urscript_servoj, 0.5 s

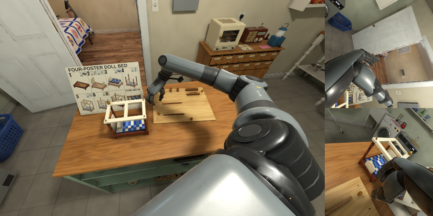R joints 38 65 -37 90 107 -76 -70, 551 -283 139, 0 -1 -100, -2 100 -1, 32, tips 17 23 123, 26 71 125, 6 71 125, -13 41 67. L joints -35 98 84 137 -103 52 -14, 431 153 630, 67 -73 13, -71 -59 38, 96, tips 17 13 122, 29 -106 123, 6 -107 125, -18 -107 121. Torso joints 751. Base. Head -33 50. Camera 115 -42 661, 54 -35 -76, -54 -84 0
servoj([0.6551, 1.1357, -0.6460, 1.5747, 1.8725, -1.3341, -1.2197]) # right
rq_move(170) # right
set_thumb([0.017, 0.023, 0.123]) # right
set_index([0.026, 0.071, 0.125]) # right
set_middle([0.006, 0.071, 0.125]) # right
set_ring([-0.013, 0.041, 0.067]) # right
servoj([-0.6104, 1.7111, 1.4604, 2.3976, -1.8008, 0.9082, -0.2414]) # left
rq_move(0) # left
set_thumb([0.017, 0.013, 0.122]) # left
set_index([0.029, -0.106, 0.123]) # left
set_middle([0.006, -0.107, 0.125]) # left
set_ring([-0.018, -0.107, 0.121]) # left
set_torso([0.751])
set_base([0.000, 0.000, 0.0000])
set_head([-0.5719, 0.8683])

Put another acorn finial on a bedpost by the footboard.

servoj([0.5945, 1.0229, -0.6973, 1.4411, 1.7909, -1.2611, -1.3407]) # right
rq_move(171) # right
set_index([0.025, 0.071, 0.125]) # right
set_ring([-0.013, 0.041, 0.066]) # right
servoj([-0.6101, 1.7087, 1.4611, 2.3990, -1.8000, 0.9088, -0.2422]) # left
set_base([0.000, 0.000, -0.0003])
set_head([-0.5692, 0.8677])
